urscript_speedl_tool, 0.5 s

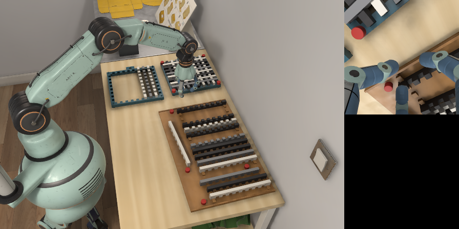R 55 990 1112, 0 100 0, 63 0 -78, 38, tips 0 -13 146, 29 17 147, -29 17 146. Base. Camera 1073, 0 72 69, 100 0 0

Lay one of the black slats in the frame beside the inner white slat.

speedl(in_tool([0.055, 0.134, 0.016, 0.00, 0.01, 0.68]), a=5)
rq_move(188)
set_thumb([0.000, 0.000, 0.000])
set_index([0.000, 0.000, 0.000])
set_middle([0.000, 0.000, 0.000])
set_base([0.000, 0.000, 0.000])
